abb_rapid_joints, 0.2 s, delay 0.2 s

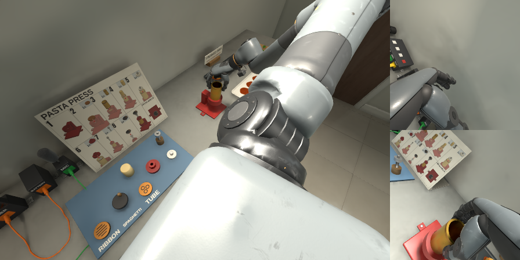R joints 42 120 -107 95 22 31 63, 347 -630 160, 1 0 -100, 98 21 1, 49, tips 16 13 124, 26 79 125, 6 79 125, -14 43 57. L joints -18 51 38 127 -87 47 -94, 475 281 495, 50 -87 4, -82 -45 36, 96, tips 17 13 122, 29 -106 123, 6 -107 125, -18 -107 121. Torso joints 755. Base. Head -56 55. Camera 90 -60 679, 32 -47 -82, -83 -56 0
T_ROB_R: MoveAbsJ [42.5,119.5,-106.8,94.5,22.4,31.3,63.4], vmax, fine, tool0;
T_ROB_R: g_MoveTo 48.8;
T_ROB_R: Set_thumb [16.1,13.3,123.7];
T_ROB_R: Set_index [26.4,78.7,124.8];
T_ROB_R: Set_middle [5.6,78.5,125.0];
T_ROB_R: Set_ring [-13.6,43.1,56.7];
T_ROB_L: MoveAbsJ [-18.1,50.8,37.8,127.4,-87.5,47.0,-93.6], vmax, fine, tool0;
T_ROB_L: g_MoveTo 96.0;
T_ROB_L: Set_thumb [16.9,12.6,122.0];
T_ROB_L: Set_index [29.1,-105.9,123.5];
T_ROB_L: Set_middle [5.6,-106.9,124.6];
T_ROB_L: Set_ring [-18.0,-107.0,121.0];
Set_torso [755.1];
Set_base [0.0,0.0,0.0];
Set_head [-56.1,55.2];

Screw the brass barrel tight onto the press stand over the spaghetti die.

T_ROB_R: MoveAbsJ [39.8,111.8,-104.0,78.4,10.1,53.3,55.5], vmax, fine, tool0;
T_ROB_R: g_MoveTo 61.1;
T_ROB_R: Set_thumb [16.4,6.1,123.7];
T_ROB_R: Set_index [27.5,86.3,124.8];
T_ROB_R: Set_middle [5.6,86.7,125.1];
T_ROB_R: Set_ring [-13.6,42.1,59.7];
T_ROB_L: MoveAbsJ [-18.0,50.9,37.6,127.4,-87.6,46.9,-93.4], vmax, fine, tool0;
Set_head [-55.9,55.2];
